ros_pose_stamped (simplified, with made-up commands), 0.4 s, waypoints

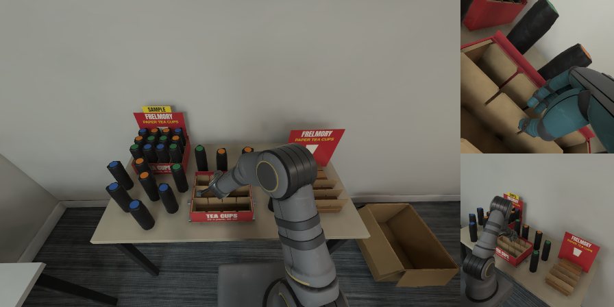R 503 200 855, 14 1 -99, 99 3 14, 17, tips 13 24 104, 18 55 106, 4 54 106. Base. Camera 21 158 1541, 70 -2 -71, -2 -100 0
pose: {position: {x: 0.5026, y: 0.1998, z: 0.8549}, orientation: {x: 0.696, y: 0.715, z: 0.051, w: 0.045}}
gripper: {position: 0.0175}
thumb: {thumb_x: 0.0132, thumb_y: 0.0245, thumb_z: 0.1044}
index: {index_x: 0.0175, index_y: 0.0547, index_z: 0.1059}
middle: {middle_x: 0.0036, middle_y: 0.0545, middle_z: 0.1056}
base: {forward: 0.0000, left: 0.0000, turn_left: 0.000}

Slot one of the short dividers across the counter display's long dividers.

pose: {position: {x: 0.5024, y: 0.2004, z: 0.9960}, orientation: {x: 0.695, y: 0.716, z: 0.051, w: 0.045}}
gripper: {position: 0.0176}
thumb: {thumb_x: 0.0133, thumb_y: 0.0240, thumb_z: 0.1044}
index: {index_x: 0.0169, index_y: 0.0545, index_z: 0.1059}
base: {forward: 0.0001, left: -0.0001, turn_left: 0.000}
